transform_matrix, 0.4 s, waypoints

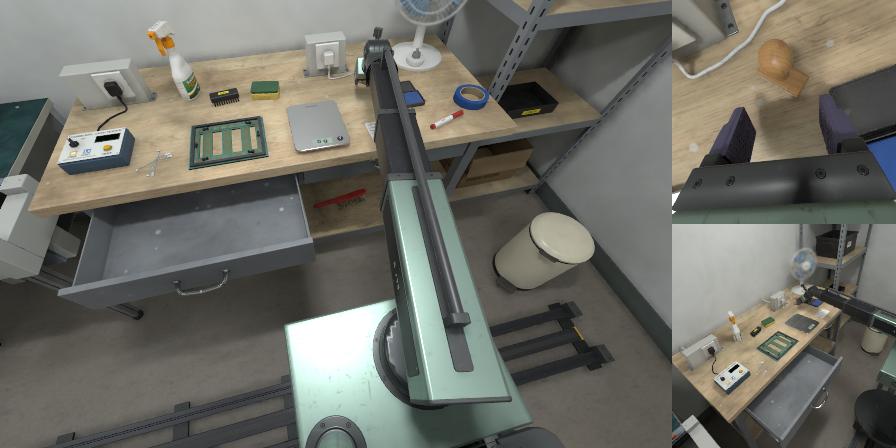R 900 -171 854, 65 -14 -75, -20 -98 0, 69. Base. Camera 22 154 1387, 52 -12 -85, -23 -97 0
matrix: 0.734 -0.199 0.650 0.900 -0.146 -0.980 -0.135 -0.171 0.664 0.004 -0.748 0.854; gripper: 0.069
base: 0.000 0.000 0.000

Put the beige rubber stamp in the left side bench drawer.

matrix: 0.733 -0.199 0.651 0.935 -0.145 -0.980 -0.135 -0.178 0.665 0.005 -0.747 0.853
